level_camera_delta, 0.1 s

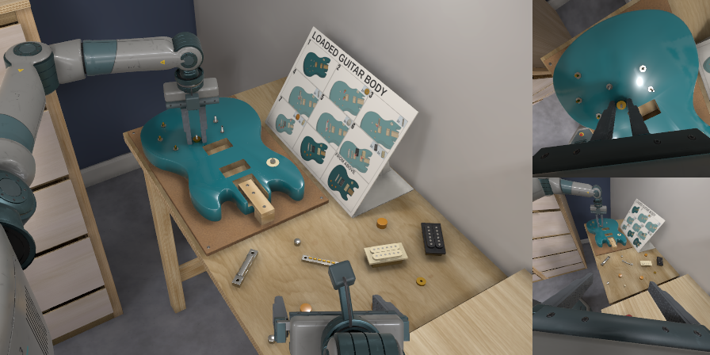R 82 732 492, -4 67 74, 100 3 3, 128. L -189 1031 1210, 0 100 -1, 99 0 17, 27. Base. Camera 1101, -1 70 72, 100 1 0

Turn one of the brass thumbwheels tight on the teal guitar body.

R500500500500500500500 L500500500500420500500
